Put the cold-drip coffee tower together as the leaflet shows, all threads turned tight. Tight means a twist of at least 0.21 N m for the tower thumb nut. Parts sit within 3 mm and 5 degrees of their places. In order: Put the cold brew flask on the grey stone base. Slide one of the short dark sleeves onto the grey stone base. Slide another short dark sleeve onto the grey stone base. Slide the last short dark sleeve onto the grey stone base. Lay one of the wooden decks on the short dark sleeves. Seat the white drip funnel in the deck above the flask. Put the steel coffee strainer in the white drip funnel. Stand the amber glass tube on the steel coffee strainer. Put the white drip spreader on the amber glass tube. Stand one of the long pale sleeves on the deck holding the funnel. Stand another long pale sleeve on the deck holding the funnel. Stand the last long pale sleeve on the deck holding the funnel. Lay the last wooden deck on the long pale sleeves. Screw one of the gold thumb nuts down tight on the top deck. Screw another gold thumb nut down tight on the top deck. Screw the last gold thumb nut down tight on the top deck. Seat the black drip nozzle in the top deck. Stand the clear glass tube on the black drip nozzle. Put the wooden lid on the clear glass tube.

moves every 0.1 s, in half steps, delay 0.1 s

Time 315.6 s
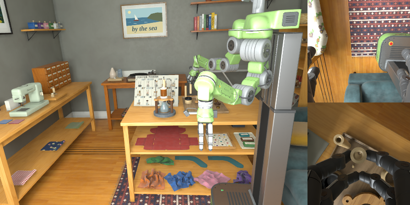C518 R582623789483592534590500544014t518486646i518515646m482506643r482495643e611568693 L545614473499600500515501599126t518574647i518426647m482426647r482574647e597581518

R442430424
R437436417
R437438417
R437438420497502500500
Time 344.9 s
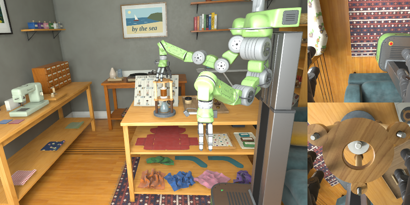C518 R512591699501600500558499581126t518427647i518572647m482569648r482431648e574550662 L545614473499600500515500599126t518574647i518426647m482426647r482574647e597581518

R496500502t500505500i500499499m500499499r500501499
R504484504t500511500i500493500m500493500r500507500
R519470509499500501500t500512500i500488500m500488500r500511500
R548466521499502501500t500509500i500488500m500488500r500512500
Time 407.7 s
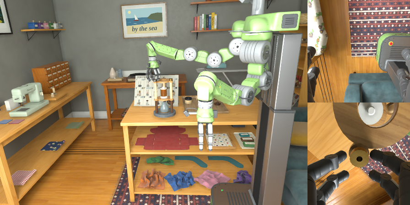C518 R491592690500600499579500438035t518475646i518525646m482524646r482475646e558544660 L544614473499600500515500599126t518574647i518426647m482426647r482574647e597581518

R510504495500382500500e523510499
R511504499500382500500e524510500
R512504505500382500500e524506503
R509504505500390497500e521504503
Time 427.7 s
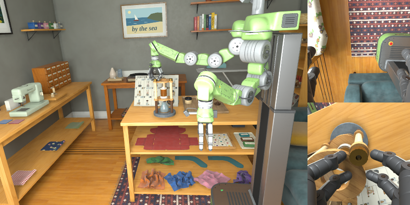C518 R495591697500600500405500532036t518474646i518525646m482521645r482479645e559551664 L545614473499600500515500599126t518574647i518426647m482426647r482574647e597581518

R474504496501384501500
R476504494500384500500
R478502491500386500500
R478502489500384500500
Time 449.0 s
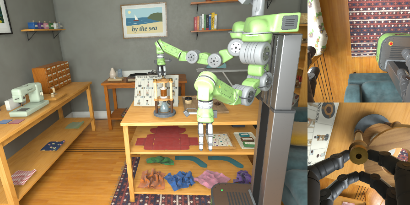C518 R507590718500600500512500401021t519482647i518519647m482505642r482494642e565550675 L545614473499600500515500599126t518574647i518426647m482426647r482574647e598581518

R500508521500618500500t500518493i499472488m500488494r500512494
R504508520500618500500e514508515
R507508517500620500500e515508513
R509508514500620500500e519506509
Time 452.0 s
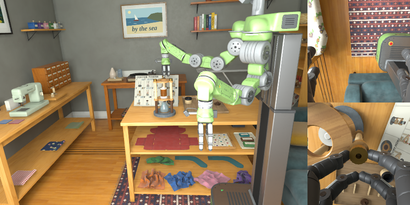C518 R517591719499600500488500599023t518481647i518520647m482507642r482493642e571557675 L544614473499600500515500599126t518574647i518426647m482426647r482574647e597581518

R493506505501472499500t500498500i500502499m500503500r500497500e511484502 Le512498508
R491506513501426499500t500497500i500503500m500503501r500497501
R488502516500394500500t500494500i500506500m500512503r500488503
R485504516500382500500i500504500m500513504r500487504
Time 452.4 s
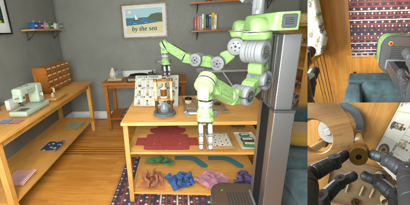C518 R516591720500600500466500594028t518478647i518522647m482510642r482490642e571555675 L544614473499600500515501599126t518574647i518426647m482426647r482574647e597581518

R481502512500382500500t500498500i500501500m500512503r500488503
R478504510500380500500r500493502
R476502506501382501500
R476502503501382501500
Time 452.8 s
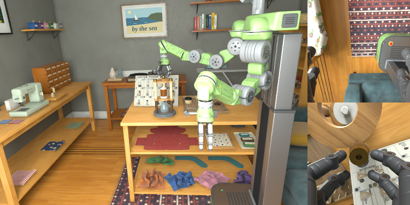C518 R514591723500600499407500538035t518474647i518525647m482523646r482477646e570549677 L545614473499600500515500599126t518574647i518426647m482426647r482574647e597581518

R477502499501382501500m500501500
R477502496500382500500e499486501
R478502491500382500500e500498500
R480502490501382501500e501500499
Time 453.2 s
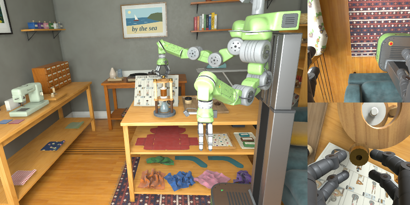C518 R510591722500600499410500456035t518475647i518525647m482524646r482476647e568544677 L544614473499600500515500599126t518574647i518426647m482426647r482574647e597581518

R482502487501382501500e505502494
R485502484501382501500e507506493
R489502482500382500500e509504492
R495502482500382500500e512506492
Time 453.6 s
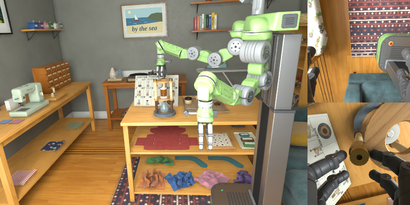C518 R508591720499600500473500404035t518475647i518525647m482524646r482476647e567544675 L544614473499600500515500599126t518574647i518426647m482426647r482574647e597581518

R499504483500382500500e516510491
R502504483500380500500e519508490 Le512498508
R506502484501380499500
R508502485501382499500e521512492
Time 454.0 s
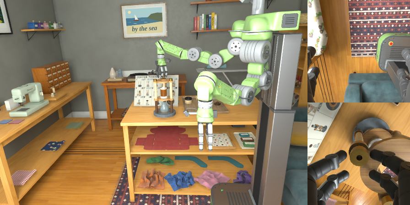C518 R508591716499600500554500416035t518475647i518525647m482524646r482476647e568545673 L544614473499600500515500599126t518574647i518426647m482426647r482574647e597581518

R509502490500382500500e522518496
R511504494500382500500e524514497
R513502498500382500500e525502498
R516504500499380499500e524502500
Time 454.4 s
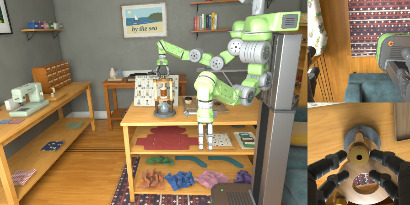C518 R511591714499600500599501484035t518475647i518525647m482524646r482476647e570547671 L544614473499600500515500599126t518574647i518426647m482426647r482574647e597581518

R514502505499382499500e521502503
R513504509501382499500e520504504
R506504508501410499500e517500505
R500504503500456500500
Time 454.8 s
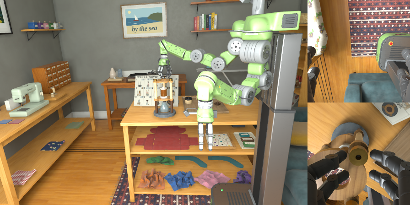C518 R515591715500600500578500563035t518475647i518525647m482524646r482476647e573548671 L545614473499600500515500599126t518574647i518426647m482426647r482574647e597581518

hold
R496502499500500500500
Rt500502500i500499500r500501500
R494500500t500507500i500493500m500495501r500506500
R494498500501498499500t500513500i500488500m500489501r500512500
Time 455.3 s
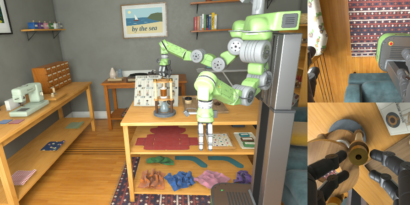C518 R516591715500600500564500577034t518475647i518525647m482524646r482476647e573548671 L544614473499600500515500599126t518574647i518426647m482426647r482574647e597581518

Rt500508500i500488500m500488500
Rt500500499i500499499m500494499r500505500
Rt500506498i500494498m500497499r500501499
R497502500500502500500t500519492i500475489m500482491r500518491
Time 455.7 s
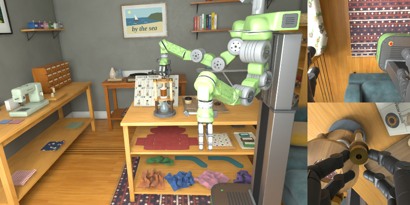C518 R515591715500600500563500577025t518480648i518521649m482514647r482486647e573548671 L544614473499600500515500599126t518574647i518426647m482426647r482574647e597581518

R493502496500532500500t500530486i500461479m500467481r500532481
R485502492500578500500t500536479i500453469m500462473r500538473
R481502491500612500500t500535481i500455472m500470479r500530480
R478502494500624500500t500533482i500456473m500472481r500528481e493510507
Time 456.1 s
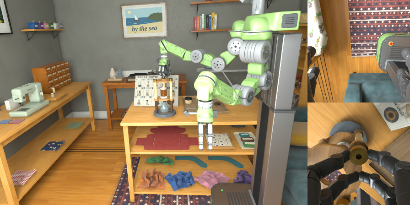C518 R515591715500600500580500560021t518482647i518519647m482505642r482495642e572549671 L544614473499600500515500599126t518574647i518426647m482426647r482574647e597581518

R477500499500624500500t500532483i500457474m500473482r500527482e495498509
R477500501500624500500t500531484i500458475m500474483r500526483e495492509
R479502506500624500500i500459476r500526484e498490509
R479502508500624500500t501530484r500525484e498494511
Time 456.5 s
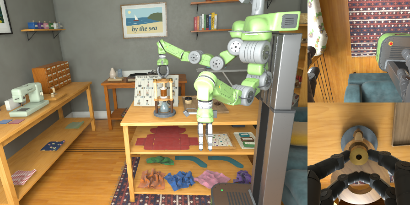C518 R511591714500600499597499477021t518483647i518519647m482505642r482495642e569550672 L544614473499600500515500599126t518574647i518426647m482426647r482574647e597581518

R481502512500624500500
R484502515500624500500m500475484e498502514
R488502516501624499500
R493502517501626499500
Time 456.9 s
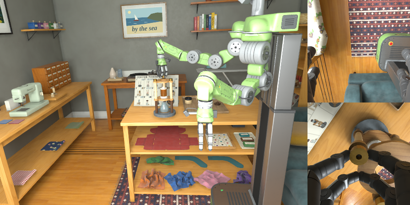C518 R508591717500600499544499410021t518483647i518519647m482505642r482495642e566550674 L544614473499600500515500599126t518574647i518426647m482426647r482574647e597581518

R497502519500624500500
R500502518500624500500e511506515
R504502517500624500500e513502512
R506502514500624500500e518502510
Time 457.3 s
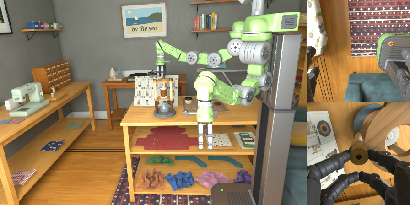C518 R508591720499600500459499409021t518483647i518519647m482505642r482495642e565551677 L544614473499600500515500599126t518574647i518426647m482426647r482574647e597581518

R510502509500624500500e519504509
R512502508500624500500
R513502503500624500500
R513500498500624500500
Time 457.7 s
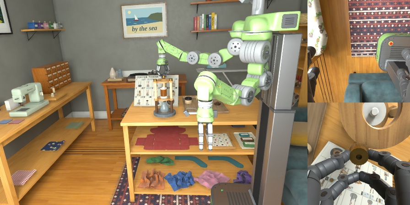C518 R511591723499600500404499474021t518483647i518519647m482505642r482495642e567553677 L545614473499600500515500599126t518574647i518426647m482426647r482574647e597581518

R512502495499624499500
R511502491499624499500
R508502488499622499500
R506502484500622500500
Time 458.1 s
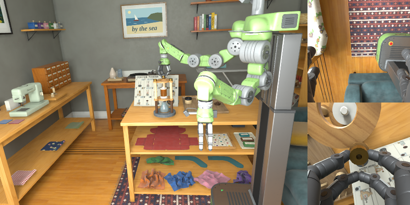C518 R515591722499600501418499558021t518483647i518519647m482505642r482495642e569558677 L544614473499600500515500599126t518574647i518426647m482426647r482574647e597581518

R502502483500624500500
R499502483499624499500
R496500486499594499500
R495502493500546500500
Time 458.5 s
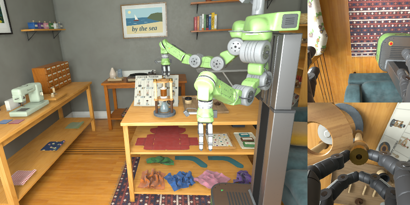C518 R517591719500600501492500600021t519483647i518519647m482505642r482495642e571557674 L545614473499600500515500599126t518574647i518426647m482426647r482574647e597581518

R496502499500512500500
hold
Rt500529486i500460478m500476485r500524485
Rt500514495i500479492m500488494r500512494
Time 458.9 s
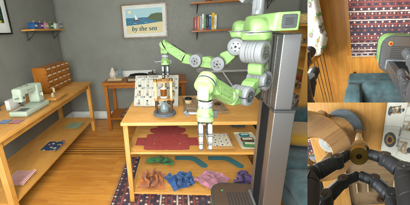C518 R517591718500600500512500599021t519483647i518519647m482505642r482495642e571557674 L544614473499600500515500599126t518574647i518426647m482426647r482574647e597581518

Rt500499500i500500501m500499500r500501500
Ri500501500m500501500r500499500
R494502500t500499500i500501500m500501500r500499500
R495504506500470500500t500499499i500502499m500501499r500499499
R494504513500422500500t500498499i500503499m500502499r500498499
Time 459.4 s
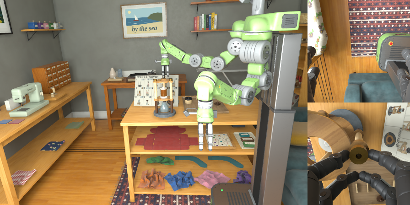C518 R517591718500600500512500599026t519480647i518521648m482507643r482493643e571557674 L545614473499600500515500599126t518574647i518426647m482426647r482574647e597581518

R491502516500390500500t500493499i500507499m500513502r500488502
R487502518500378500500i500504499m500515503r500486503
R484504515500378500500t500497500i500501499m500514503r500487503
R481502512501378501500t500501500i500499500m500508502r500492502
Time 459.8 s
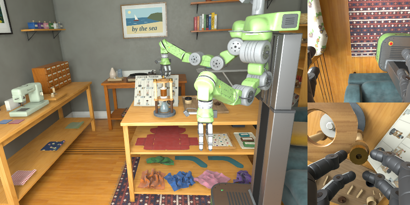C518 R516591721500600500447500585036t519474647i518526647m482516644r482484644e571553675 L545614473499600500515500599126t518574647i518426647m482426647r482574647e597581518

R479502508501378501500m500504501r500495501
R476502506500378500500m500502501r500497501
R475504502500378500500
R476504497500378500500m500501500
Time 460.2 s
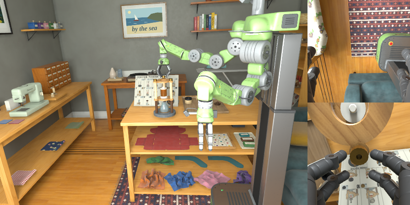C518 R513591723500600500401500515035t519475647i518525647m482524646r482476646e570547676 L544614473499600500515500599126t518574647i518426647m482426647r482574647e597581518

R478502494501378501500e503490500
R480500490501378501500e503500500
R481502488500378500500e501502499
R484502485500378500500e504498496
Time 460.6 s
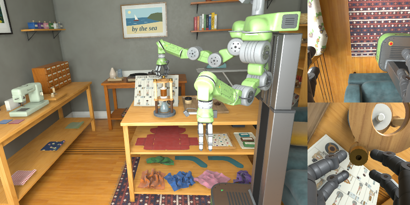C518 R509591722499600500425499434035t519475647i518525647m482525646r482475646e568544676 L544614473499600500515500599126t518574647i518426647m482426647r482574647e597581518

R488504484500378500500e508504494
R490502481500376500500e511506491
R496502480500376500500e514506491
R500502482500378500500e516508491
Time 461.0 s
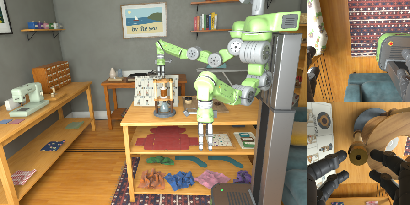C518 R508591718500600499502499400035t519475647i518525647m482525646r482475646e567544674 L544614473499600500515500599126t518574647i518426647m482426647r482574647e597581518

R506504484500378500500e519512490
R508504485500378500500e521510492
R509502490501378499500e524508491
R512502492501376499500e524506494
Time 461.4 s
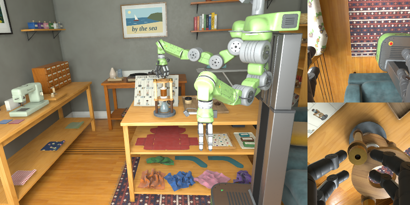C518 R509591715500600499577500437035t519475647i518525647m482525646r482475646e569546672 L544614473499600500515500599126t518574647i518426647m482426647r482574647e597581518

R512502495500378500500e525504496 Le512498508
R514504499500376500500e525506498
R513504503500378500500e523506501
R512504508501378499500
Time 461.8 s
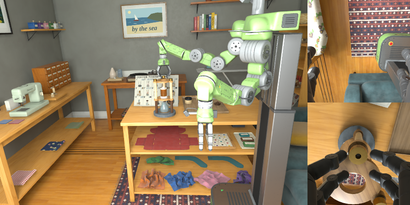C518 R513591714500600500598500519035t519475647i518525647m482525646r482475646e572548670 L544614473499600500515500599126t518574647i518426647m482426647r482574647e597581518

R508502509501408499500e517500505
R502502504499454499500
R496504502499488499500
R494502500
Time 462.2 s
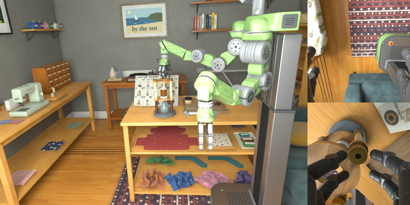C518 R516591715500600500568500573035t519475647i518525647m482525646r482475646e573548671 L545615473499600500515500599126t518574647i518426647m482426647r482574647e597582518

Ri500499500
R496502499t500506500i500494500m500494500r500506500
R496504499501500501500t500512500i500488500m500489500r500511500
R496504499501498501500t500512500i500488500m500489500r500512500
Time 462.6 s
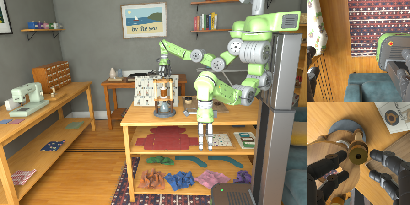C518 R515591715501600500568500573032t519476647i518524647m482524646r482476646e573548671 L544614473499600500515500599126t518574647i518426647m482426647r482574647e597581518

Rt500503498i500494497m500495498r500505498
Rt500516491i500474487m500479489r500521489
R494506500499502499500t500528483i500459473m500466477r500534477
R490502496500532500500t500532481i500455470m500465475r500535475
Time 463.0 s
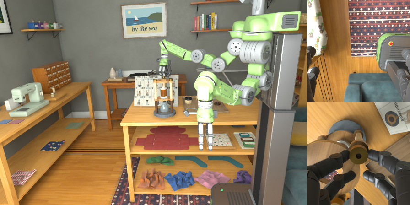C518 R516591715500600501567500574022t519481646i518519646m482511644r482489644e573549671 L544614473499600500515500599126t518574647i518426647m482426647r482574647e597581518

R485502492500578500500t500532481i500455470m500471480r500529479
R480500493500610500500t500534480i500453468m500469479r500531478
R477500496500620500500t500534481e495504506
R477500499500622500500e498494506
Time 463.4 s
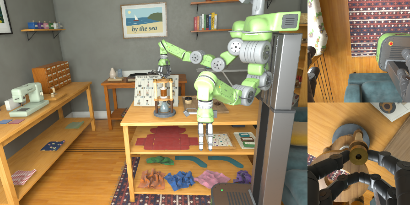C518 R514591714500600500593500536020t519482645i518518646m482505640r482495640e571551671 L544614473499600500515500599126t518574647i518426647m482426647r482574647e597581518

R476502503500624500500e496492507
R478502507500624500500e495494509
R481500510501622499500e495498512 Le512494508
R482502514501622499500
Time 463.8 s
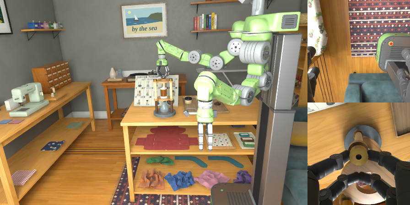C518 R510591714500600499588499452020t519482645i518518646m482505641r482495641e568550672 L544614473499600500515500599126t518574647i518426647m482426647r482574647e597581518

R484502515500624500500
R490500518501624501500e502500515
R494502519500622500500
R497502519500622500500
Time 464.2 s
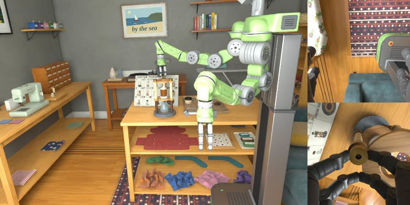C518 R507591717500600499520499402020t519482645i518518646m482505641r482495641e566551675 L544614473499600500515500599126t518574647i518426647m482426647r482574647e598581518

R501502517500622500500
R505502515500622500500e511506515
R506502514500624500500e513500512
R510502509500624500500
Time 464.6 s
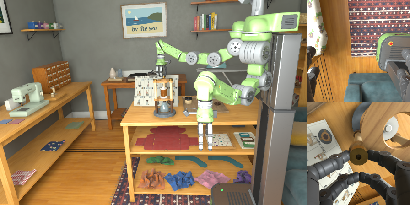C518 R508591721499600499439499421020t519482645i518518646m482505641r482495641e566552677 L544614473499600500515500599126t518574647i518426647m482426647r482574647e597581518

R513502506500622500500
R514502502499622499500
R513502498499622499500
R512502495499624499500
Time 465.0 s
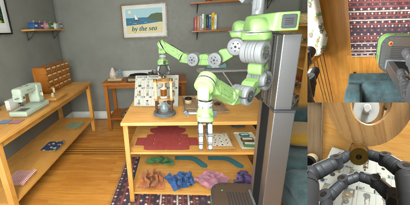C518 R512591723499600500400499496020t519483645i518519646m482505641r482495641e567556678 L544614473499600500515500599126t518574647i518426647m482426647r482574647e597581518

R512502489500622500500
R509502487500622500500
R506502484499622499500
R502502483499622499500
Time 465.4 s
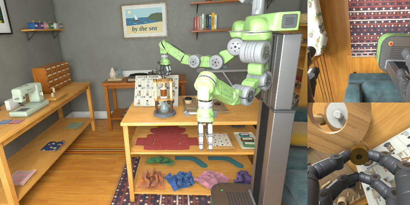C518 R516592721499600501432499574020t519483645i518519646m482505641r482495641e570558676 L544614473499600500515500599126t518574647i518426647m482426647r482574647e597581518

R497502482500622500500
R496502486500592500500
R495502493500546500500
hold
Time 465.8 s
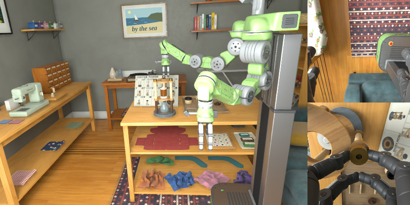C518 R517592718500600501505499600020t519483645i518519646m482505641r482495641e571558674 L545614473499600500515500599126t518574647i518426647m482426647r482574647e597581518

Re511484502
hold
R494502500
Rt500532482i500454469m500471479r500530479
